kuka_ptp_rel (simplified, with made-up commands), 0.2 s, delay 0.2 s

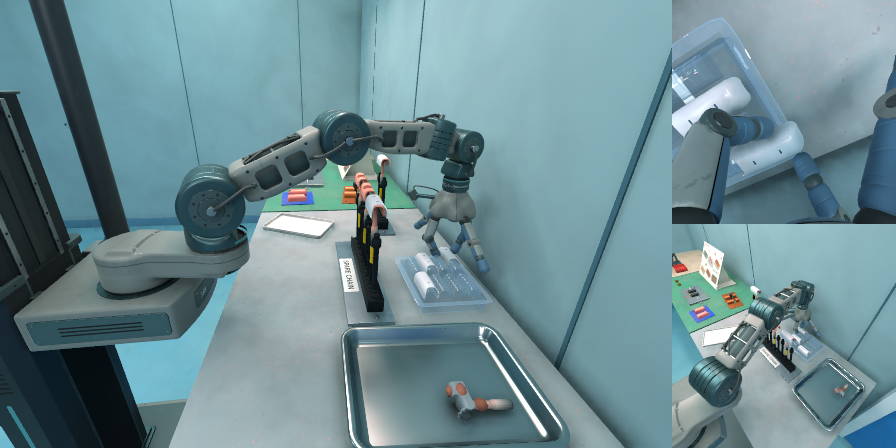R joints 8 -20 60 43 0 76 -3, 747 83 53, 0 0 -100, 97 25 0, 36, tips 0 -27 158, 124 0 138, 0 27 158, -124 0 138. Torso joints 535. Base. Camera 381 -592 435, 11 91 -40, 99 -12 0

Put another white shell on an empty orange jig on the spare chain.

GRIP(23.9)
SET_thumb({thumb_x 0.0, thumb_y 5.6, thumb_z 0.0})
SET_middle({middle_x 0.0, middle_y -5.8, middle_z 0.2})
